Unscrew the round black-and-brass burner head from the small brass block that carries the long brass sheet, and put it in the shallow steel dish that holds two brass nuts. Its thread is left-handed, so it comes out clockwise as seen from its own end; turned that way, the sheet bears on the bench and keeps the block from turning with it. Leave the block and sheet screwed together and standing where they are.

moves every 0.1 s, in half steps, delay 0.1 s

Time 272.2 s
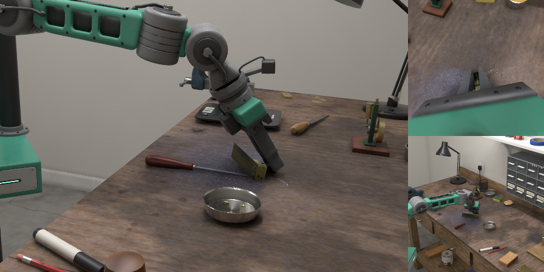C518 R539582461556582510531490405016e414516478

R497502503460496488500
R499500501464496490510
R497500500475496493504
hold
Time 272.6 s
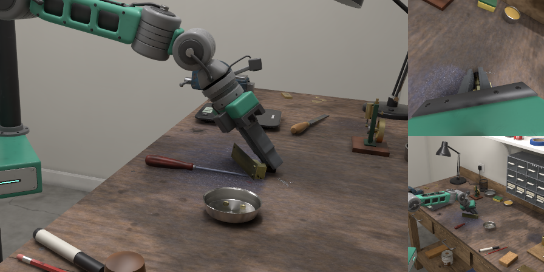C518 R538582462562578491532464412016e407509487

R500500497510502505500
R500500500526504508500
R502500496538506512500
R500500497540506512500
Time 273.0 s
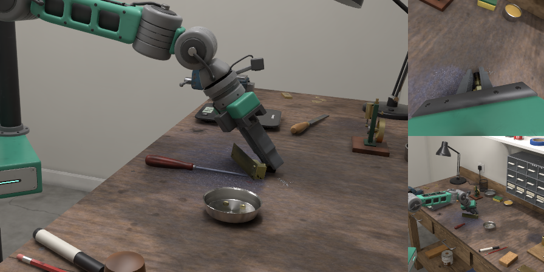C518 R538582462560580497531473409020e408510486

R500498497542506513500
R499500499540506512500
R500500497538504512500
R500502497535504512480
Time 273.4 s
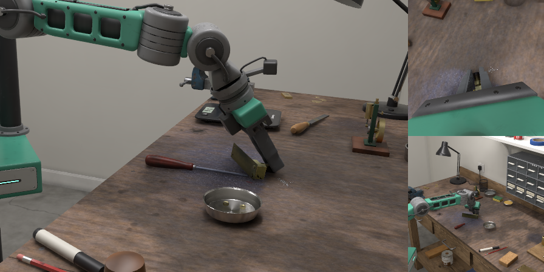C518 R538582461553583517528502404020e414517476

R499502499524502508500
hold
R500498503493498495500
R501498501475496490500
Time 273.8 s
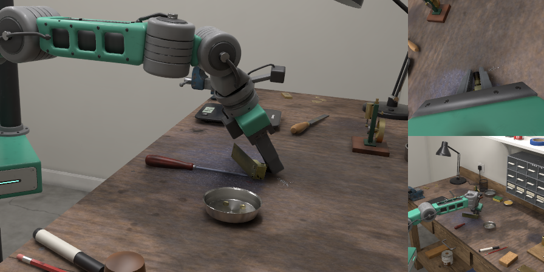C518 R538582461550582527526515405019e420526468

R498500504462494488500
R497500503460494488500
R499500501457494488500
R499500501458496487500
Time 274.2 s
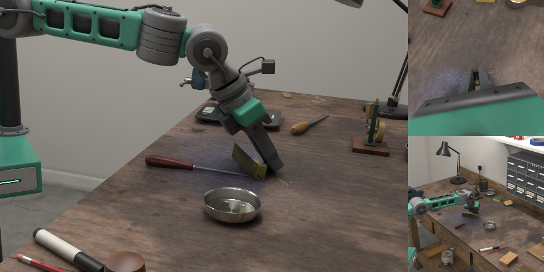C518 R538582461556582510531490405016e413517478

R497500503460496488500
R496500501465496491510
R497500500476498495504
hold
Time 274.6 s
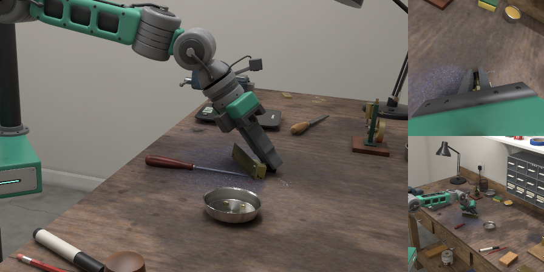C518 R538582462562578491532465412016e407511487

R500500500508502503500
R501500499526504508500
R502500496536506510500
R500500497540506512500
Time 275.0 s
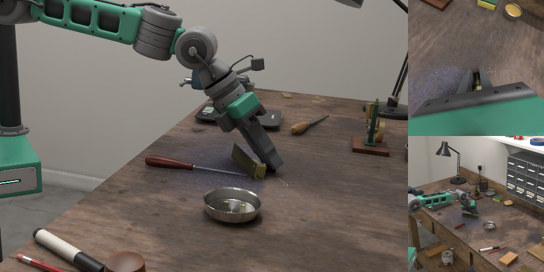C518 R538582462560580495532470410020e408511486

R499498499540506512500
R500498497540504512500
R500500497539504513500
R500502497535504512480
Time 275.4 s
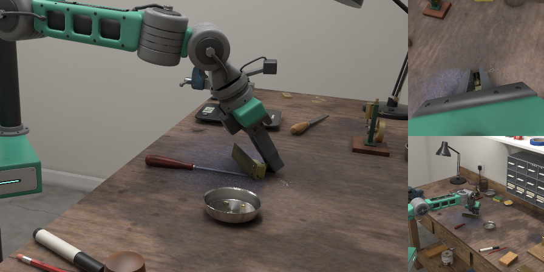C518 R538582461553583517528502404020e414518476

R497504497525502507500
R497502500
R500498503492498497500
R501498504474496492500e465436551
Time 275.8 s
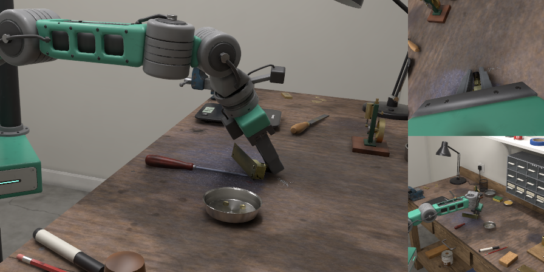C518 R538582461550582528526516405018e420527467

R500500506462494488500
R496500501458494487500
R497500500457496488500
R496500501457496488500
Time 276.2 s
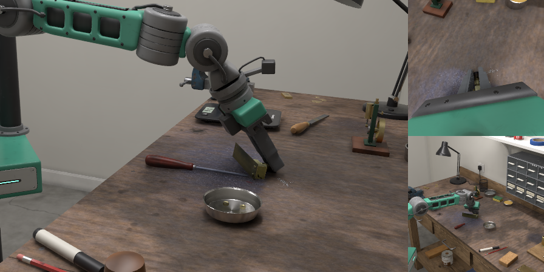C518 R539582461556582510531490405016e413516478

R499500501461496490500
R499500501464496490510
R499500501475496493504
R497500500489498497500
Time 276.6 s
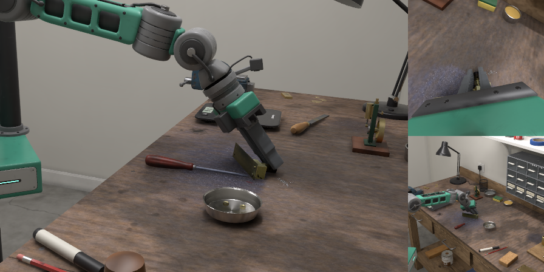C518 R538582462561579493532467411016e408510487

R499500499511502503500
R499502499526506508500
R502500496535506512500
R500498497539506513500
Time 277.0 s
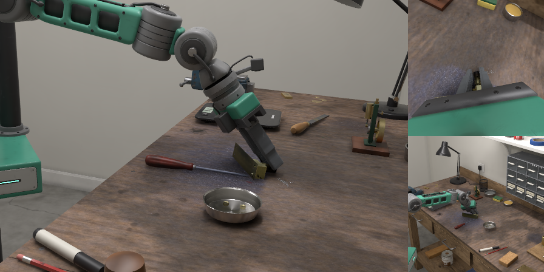C518 R538582462560580497531473409020e408510486

R500498497542506513500
R500500497540506512500
R500500497539504510500
R500502497533504510500
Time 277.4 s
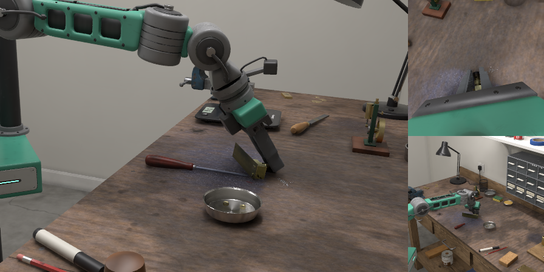C518 R538582461553583517528502404020e414517476

R497502497522502507500
hold
hold
hold
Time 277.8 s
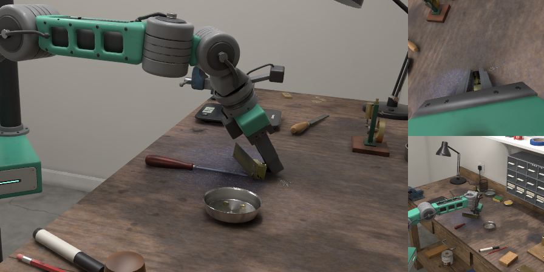C518 R538582461550582526526515405020e420526468

hold
R501500501503500500480
hold
R503500500489498497500
R500498503474496492500e467438546
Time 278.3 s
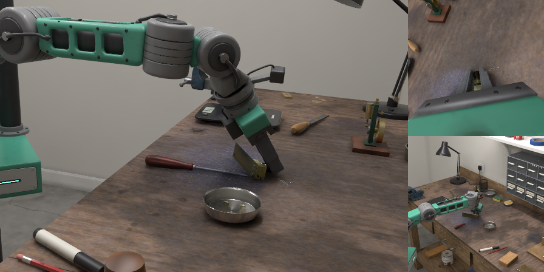C518 R538582461550582528526516405020e420527468

R498496504462494488500
R497500500460496488500
R497500500457496488500
R496500501457496488500
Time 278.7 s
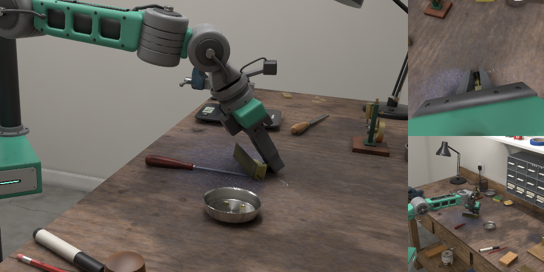C518 R539582461555583513530494405018e414516478

R497500503460494488500
R497500500464496490504
R499500499475498493500
hold
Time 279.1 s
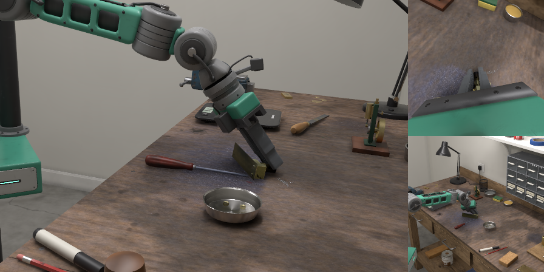C518 R538582462562579493532467411016e408509487

R500500497510502505500
R500500500526504508500
R500500497536506510500
R500500497540506512500
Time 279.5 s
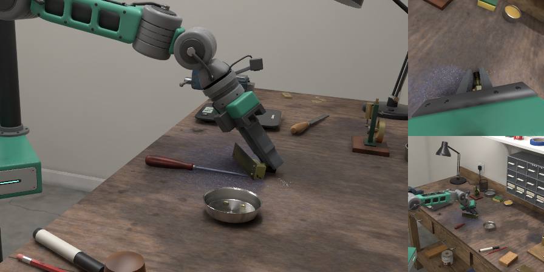C518 R538582462560580495531470410020e408510486

R500498497542506513500
R500500497540504512500
R501500499538504512500
R500500497535504512480
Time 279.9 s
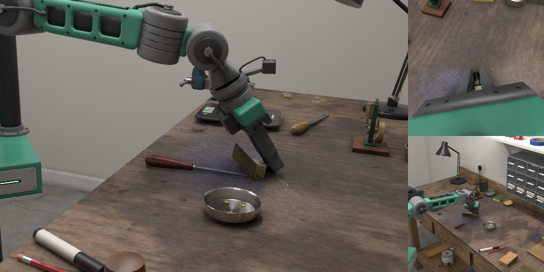C518 R538582461554583515529498404020e414517476

R497502497524502508500
R497502500
R500498503493498495500
R501500504475496490500
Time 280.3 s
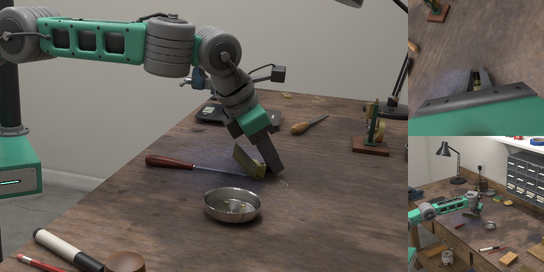C518 R538582461550582527526516405020e421527468

R498500504462494488500
R497500503460494488500
R497502500457496488500
R496502501458496487500
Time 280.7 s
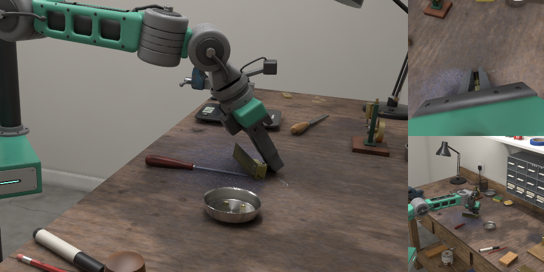C518 R539582461554583515530498405016e414517478

R497502503460496488500
R499502501465496491510
R499502501476496495504
hold
